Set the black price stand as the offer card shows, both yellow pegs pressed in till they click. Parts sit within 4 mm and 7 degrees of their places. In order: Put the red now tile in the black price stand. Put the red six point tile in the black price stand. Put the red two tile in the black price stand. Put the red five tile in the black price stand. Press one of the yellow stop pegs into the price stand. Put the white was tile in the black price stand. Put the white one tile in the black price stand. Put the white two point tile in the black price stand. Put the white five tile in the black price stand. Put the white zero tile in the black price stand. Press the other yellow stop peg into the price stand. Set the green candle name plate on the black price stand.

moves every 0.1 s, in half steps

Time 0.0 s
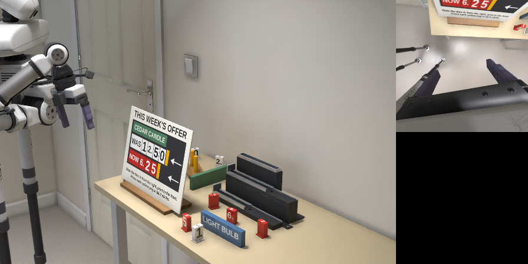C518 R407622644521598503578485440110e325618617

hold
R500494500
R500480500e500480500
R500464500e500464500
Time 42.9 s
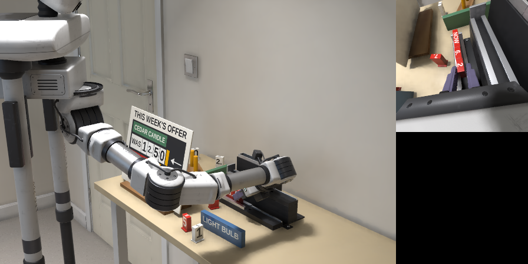C518 R530677636453563562579499561021e478635556

R500458500500500500521
R497440495
R491432489
R472440466500502500500
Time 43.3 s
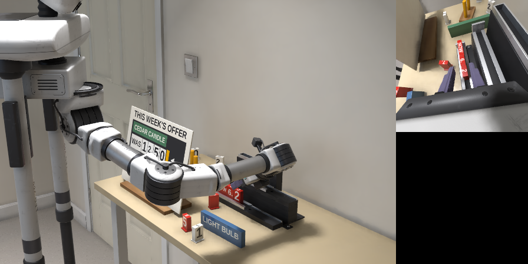C518 R529665635454563562579499561041e478630554

R454456441500506500500
R441476427500508502500
R438492423500508502500e415498440
R438506423500508502500e411502445
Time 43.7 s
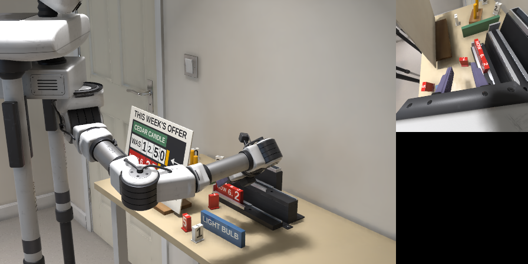C518 R518659621457564564583499556042e462628541

R438512425500508500500
R435518427502506500500
R437524427500506502500
R444526434500506502500
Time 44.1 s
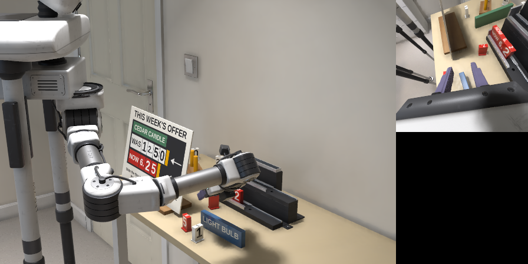C518 R504663604461563567586499551042e442631533

R451528445500506502500
R461530458
R471528474500500500500
R485518488
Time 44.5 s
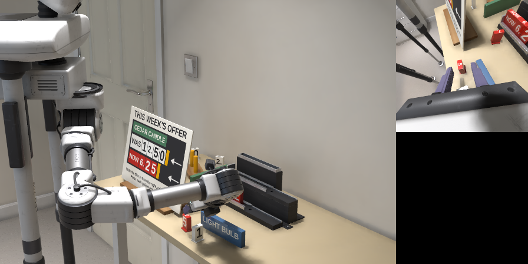C518 R496668595462563568587500549042e430634531

hold
hold
hold
hold
R492520511
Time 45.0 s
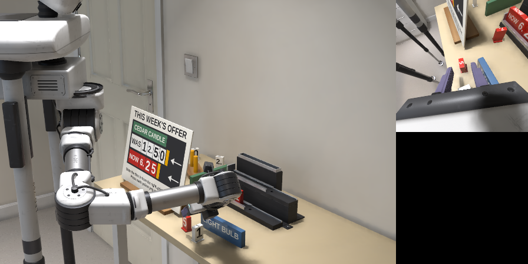C518 R494670594462563568587500549042e429634531

R487540524
R484542526
R485536522500502500500
R492528515
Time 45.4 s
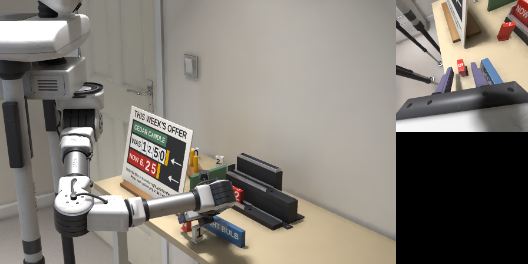C518 R491678599463563568588500548042e427639532

R497518508
R500508502
hold
R500500498500500500460
R500500500500500500460
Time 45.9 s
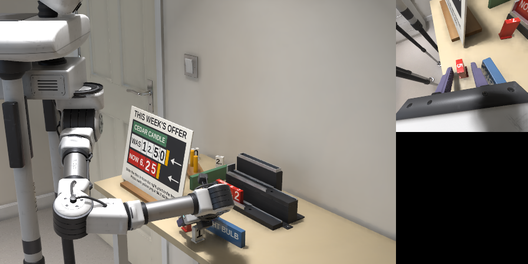C518 R491681600463563568588500548042e426641532

R500500500500500500460
hold
R500500500500500500461
hold
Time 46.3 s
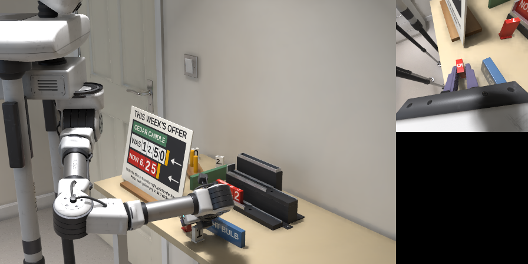C518 R491681600463563568588500548014e426641532

R500500500
hold
R500496500
R500480500e503482494
R502460500e505474493
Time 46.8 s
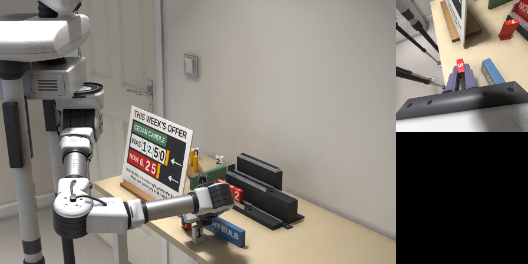C518 R491679600463563568588500548013e427639532

R508440503500498500500
R519430507500496500500
R544432514500494502500
R567442523500494502500
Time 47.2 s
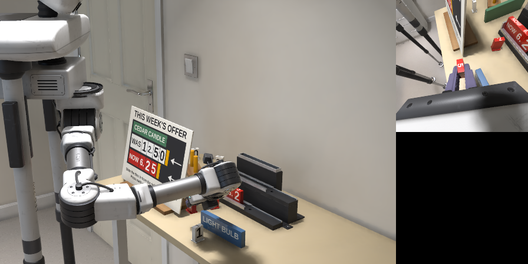C518 R496665602461563567586500550013e434632531

R585464530502492500500
R592486533502492500500
R594504535500494500500
R594516535500494498500
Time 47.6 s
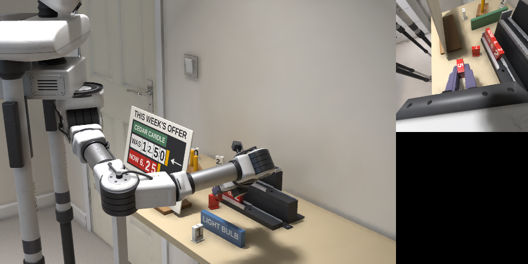C518 R515660609456562565583501555013e457629538

R592526533500494498500
R588532532500494500500e590496563
R581536531498494500500
R569540530498496498500
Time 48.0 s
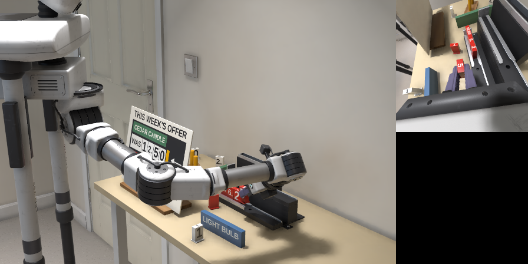C518 R535666616453562562580501560013e476628552

R549540525500498498500
R530536516
R515522508
hold
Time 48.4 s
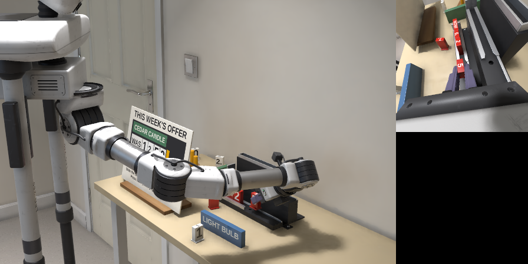C518 R542673620453562562580500561013e483630560

hold
hold
hold
R495512507
